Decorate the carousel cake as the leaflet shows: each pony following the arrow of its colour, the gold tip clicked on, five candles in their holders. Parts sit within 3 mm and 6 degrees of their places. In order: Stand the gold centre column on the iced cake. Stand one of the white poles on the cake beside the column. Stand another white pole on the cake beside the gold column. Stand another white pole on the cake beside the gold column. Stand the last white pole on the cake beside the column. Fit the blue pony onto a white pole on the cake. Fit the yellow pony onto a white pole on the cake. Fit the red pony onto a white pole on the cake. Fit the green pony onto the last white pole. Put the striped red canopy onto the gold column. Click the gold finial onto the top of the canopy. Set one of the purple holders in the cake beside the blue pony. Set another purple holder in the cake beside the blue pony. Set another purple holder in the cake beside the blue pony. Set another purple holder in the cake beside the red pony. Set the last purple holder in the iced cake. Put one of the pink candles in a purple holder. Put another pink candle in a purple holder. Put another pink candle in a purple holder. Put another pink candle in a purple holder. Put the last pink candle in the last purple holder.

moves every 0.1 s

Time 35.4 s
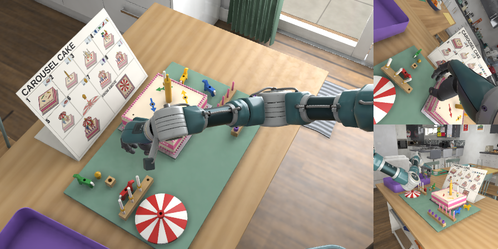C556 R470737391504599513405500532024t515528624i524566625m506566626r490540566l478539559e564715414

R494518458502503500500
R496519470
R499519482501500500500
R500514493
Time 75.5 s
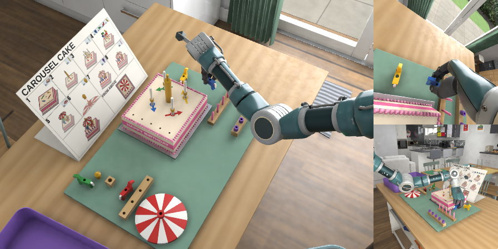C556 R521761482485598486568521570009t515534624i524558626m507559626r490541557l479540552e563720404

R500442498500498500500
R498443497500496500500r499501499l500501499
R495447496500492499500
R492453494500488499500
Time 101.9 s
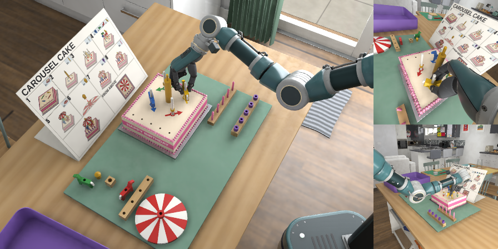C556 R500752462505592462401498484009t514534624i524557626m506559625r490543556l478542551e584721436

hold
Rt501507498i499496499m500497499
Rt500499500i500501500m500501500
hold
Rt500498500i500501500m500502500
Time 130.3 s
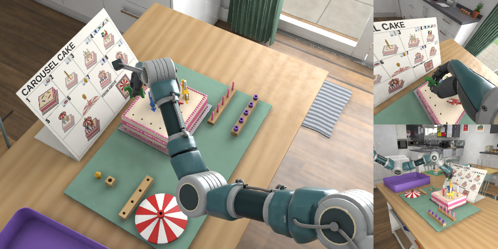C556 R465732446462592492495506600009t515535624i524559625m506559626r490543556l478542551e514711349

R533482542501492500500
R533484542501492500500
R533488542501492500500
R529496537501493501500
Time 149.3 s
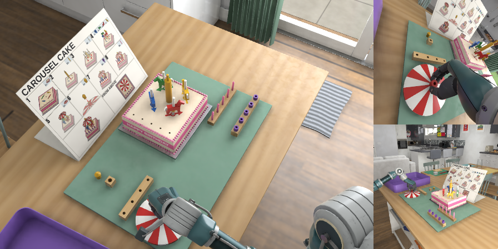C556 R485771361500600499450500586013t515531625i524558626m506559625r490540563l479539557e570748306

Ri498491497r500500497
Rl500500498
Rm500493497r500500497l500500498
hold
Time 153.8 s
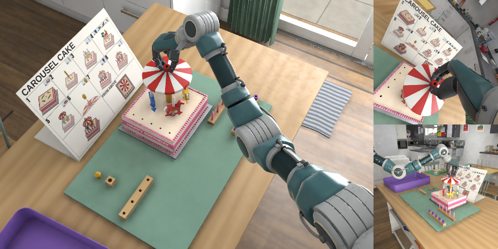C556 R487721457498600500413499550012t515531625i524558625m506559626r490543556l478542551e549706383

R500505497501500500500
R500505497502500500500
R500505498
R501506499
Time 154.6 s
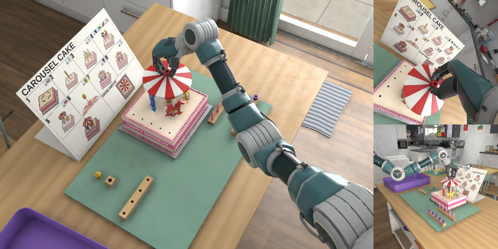C556 R487726457498600502414498550012t515531625i524558625m506559626r490543556l478542551e550709382

R501503499
R501502499
R501503498
R501504499
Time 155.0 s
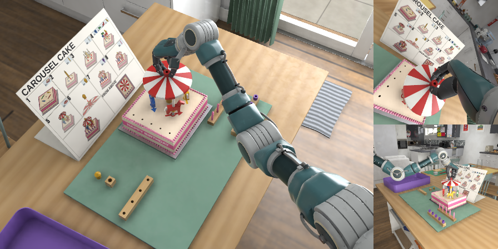C556 R487727457498600502414497550012t515531625i524558625m506558626r490543556l478542551e550709382

R500499499
hold
hold
R501499498
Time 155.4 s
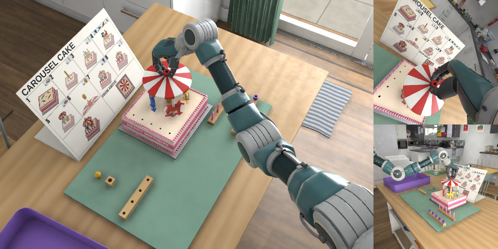C556 R487726457498600502413498550012t515531625i524558625m506559626r490543556l478542551e550709382

hold
hold
hold
R500495498
R500490498
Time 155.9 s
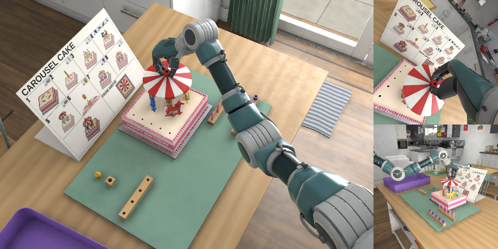C556 R487726457499600502413498550012t515531625i524558625m506559626r490543556l478542551e550709382

R500488499
R501489499i497489496m501495498
hold
R501497498
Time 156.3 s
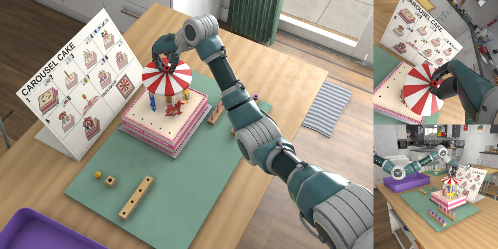C556 R487722457498600502413498550013t515531625i523558626m506559626r490543556l478542551e549708383

hold
hold
R501500499
R502502499
R502503499
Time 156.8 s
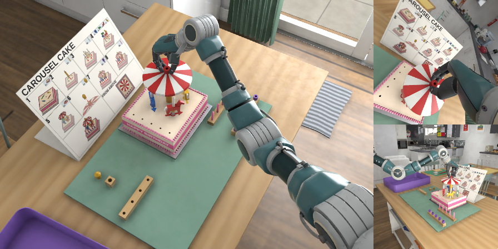C556 R487723457498600502413498550013t515531625i523558626m507559626r490543556l478542551e549708382

R501504499
R500505499
R500506499
R501505499
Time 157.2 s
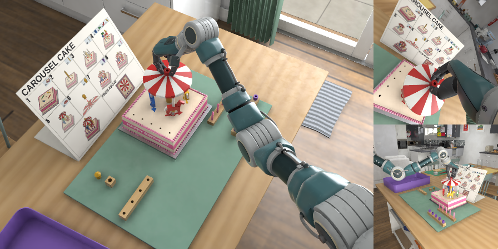C556 R487725458499600502413498550013t515531625i523558626m507559626r490543556l478542551e550709382

R501504498
R501502498
R500502499
R500502499
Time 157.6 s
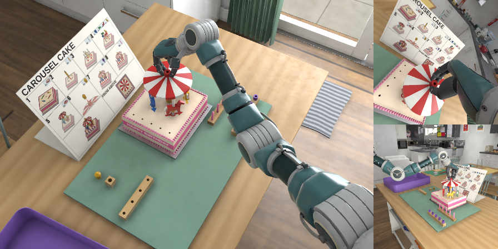C556 R487727458498600502414498550013t515531625i523558626m507559626r490543556l478542551e550709382

R500502498
R501502498
R501503499
R501504499
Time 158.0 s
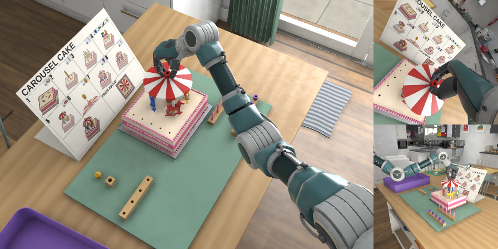C556 R487728458498600502414498550013t515531625i523558626m507559626r490543556l478542551e550710381

R500505498
R500505498
R501505499
R501505499
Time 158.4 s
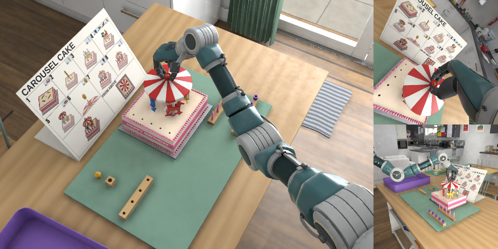C556 R487731458498600502414498550013t515531625i523558626m507559626r490543556l478542551e550711381

R501505498
R500504498
R500503499
R500502499
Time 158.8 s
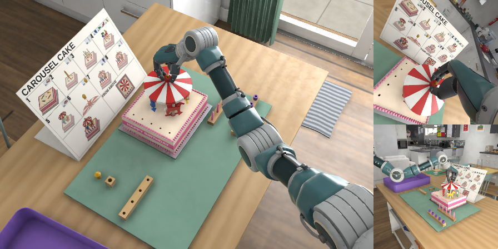C556 R487733458498600502414498550013t515531625i523558626m507559626r490543556l478542551e550712380

R501502498
hold
hold
R500501499
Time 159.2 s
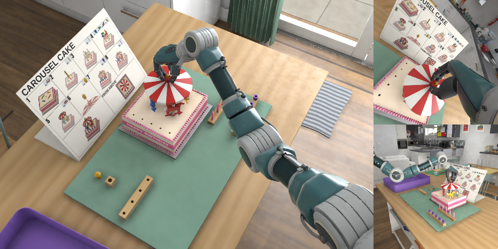C556 R487733457498600502414497550013t515531625i523558626m507559626r490543556l478542551e551712380

R500499499
hold
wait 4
Rt502515496i498490497m500496499
Rt501507498i499496498m500498499
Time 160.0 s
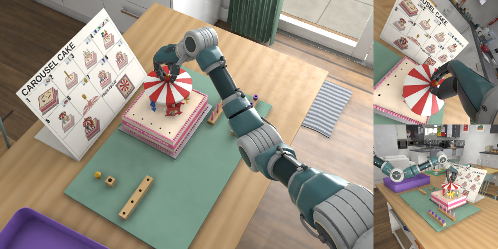C556 R487733457498600502414498550013t515531625i523558626m507559626r490543556l478542551e550712380

Rt500499500i500500499m500501500
Ri500501500
Rt500498500i500501500m500502500
Rt500498500i500502500m500502500
Rt500496500i499504500m500504500
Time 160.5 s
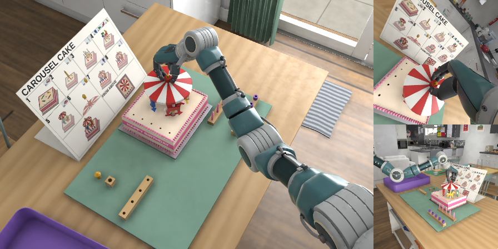C556 R487733457498600502414498550018t514528625i524560626m506561626r490543556l478542551e550712380

Rt500492500i500512500m500511500r500498504l500498504
Rt500494500r500499503l500499503
Rt500497499i500507499m500507499r500498507l501498506
Ri500502500r500499504
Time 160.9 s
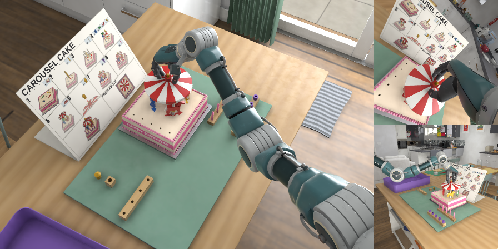C556 R487733457498600502414498550035t514521625i524571625m507572626r490541560l478540554e550712380

Rt501501500l500500503
Rr500500502l500500502
R499494496m500499500r500500502l500500502
R496487492500502501500
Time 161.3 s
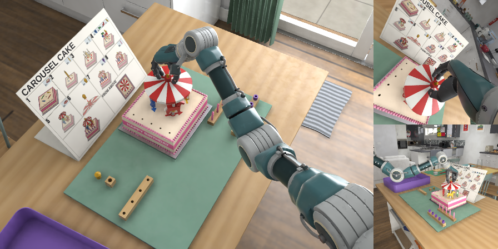C556 R487732457498600502414498550034t515522625i523572626m507572625r490540564l478540558e550712380

R487488483500505501500r500500502
R478497473500508500500
R470506464500511499500
R465512459500512500500
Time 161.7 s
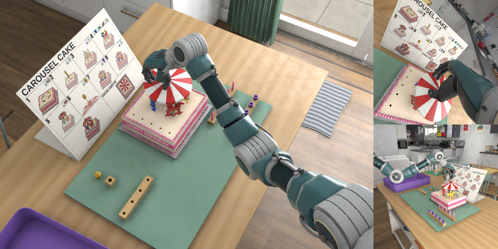C556 R479730448499600502419498559034t515522625i523572626m506571625r490540565l478539559e548716376

R464516458500513500500
R465518458500513500500
R465518458500513500500
R465519458499513501500
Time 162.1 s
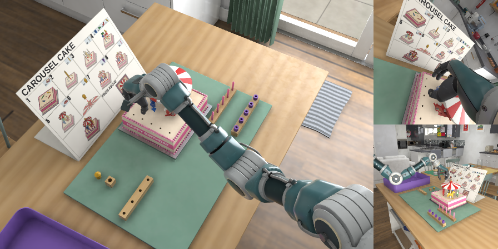C556 R464738430500600502432498573034t515522625i523572626m506571625r490540566l478539559e542723366

R465518459499513501500
R466519459500513500500
R466519459500513500500
R467520459500512500500
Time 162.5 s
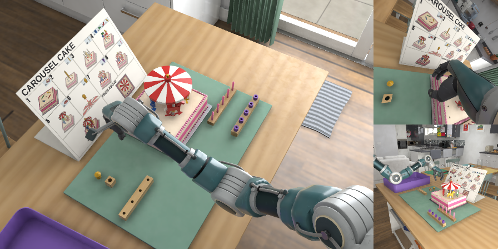C556 R449746413500600501447499585034t515522625i523572626m506571625r490540566l478539559e533725356

R468523461500512501500
R470528463500512501500
R475532469499510501500
R482534477500507500500
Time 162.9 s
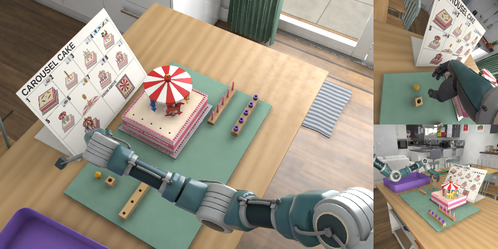C556 R436757398500600501462499592034t515522625i523572626m506571625r490540566l478539559e524724345

R490531486500504500500
R496525493
R500515497
hold
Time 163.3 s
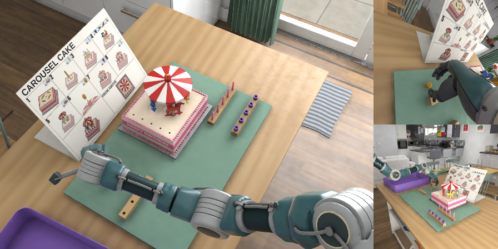C556 R433768394500600501465500594034t515522625i523572626m506571625r490540566l478539559e522723342

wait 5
R502498500
hold
hold
R502499500
hold
R502501500
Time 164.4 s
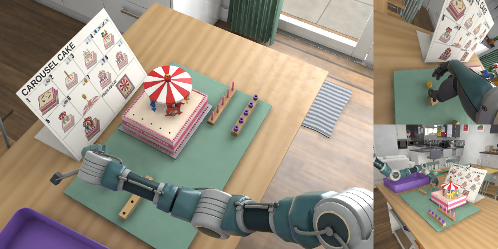C556 R433768394500600501465499594034t515522625i523572626m506571625r490540566l478539559e522724342

R502508499
R502515499
R501516499
R501511500
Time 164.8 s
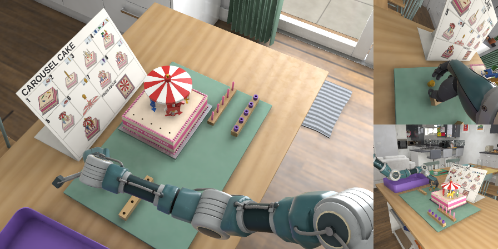C556 R433773394500600500465500594034t515522625i523572626m506571625r490540566l478539559e522724342

R502505500
hold
hold
hold
Rt500504500i500495500m500496500
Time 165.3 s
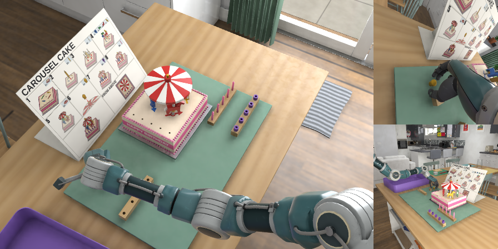C556 R433775394500600501465499594034t515522625i523572626m506571625r490540566l478539559e522724342

Rt500505500i500494500m500495500
Rt500506500i500494500m500495500
Rt500505500i500494500m500495500
Rt500505500i500494500m500495500
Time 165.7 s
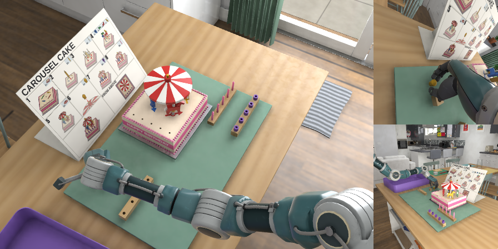C556 R433775394500600501465499594022t515528625i524565626m506565625r490540566l478539559e522724342

Rt500505500i500494500m500495500
Rt500505500i500494500m500495500
Rt499500500i500493500m500495500
Rt500508497i499495498m500497498
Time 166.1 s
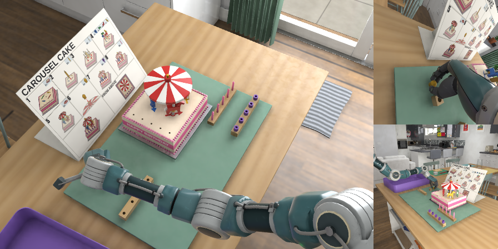C556 R433775394500600501465499594014t515531625i524559626m507560626r490540566l478539559e522724342

Rt502519493i498492496m499493496r500500498l501500498
Rt504530488i498489495m499490495r500500497
Rt504529488i498487494m499488494l501500497
Rt503527489r500500497
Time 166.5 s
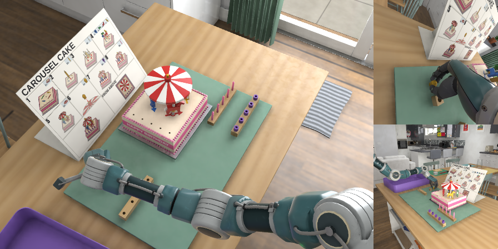C556 R433775394500600501465499594010t515534624i524558625m506560625r490540563l479540557e522724342

Rr500500497l500500498
Rm499487494l500500498
Rr500500497l500500498
hold
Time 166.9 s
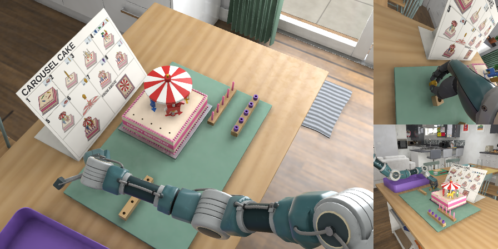C556 R433775394500600501465499594009t515534624i525557625m505560625r490540560l479540554e522724342

R501495499r500501497l500501498
R501485499
R501473499
R502461500r499501499l500501498
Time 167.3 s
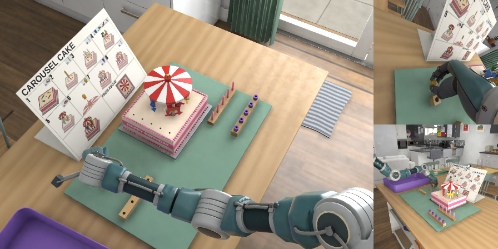C556 R433770394500600501465499594009t515535624i525557625m505560625r491541557l479541552e522724342

R502452500
R501448500
R501448499m501486493r500501499
R501448499
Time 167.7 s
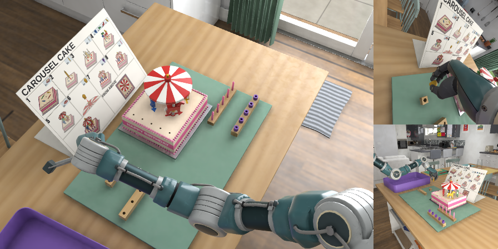C556 R433750394500600501465499594009t515535624i525557625m505560625r490542557l478541551e520721343

R501447499
R501448499
R502450500
R502456500
